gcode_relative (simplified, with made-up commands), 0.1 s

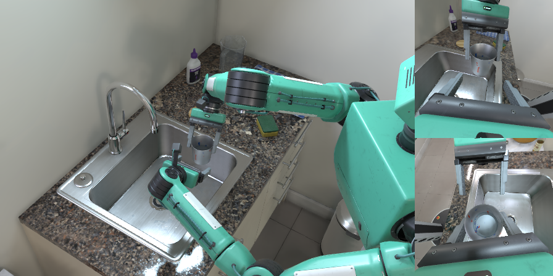R 509 -339 170, 25 58 -78, 92 -40 0, 75. L 545 -265 163, -49 -72 -49, -83 56 0, 96. Camera 672 631 1207, -13 -69 -71, -99 13 5

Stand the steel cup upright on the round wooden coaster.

T1 G91 G1 X-1.7 Y-20.4 Z-2.7 A-0.2 B-0.4 C-3.6 S65.4
T2 G91 G1 X4.1 Y6.1 Z4.1
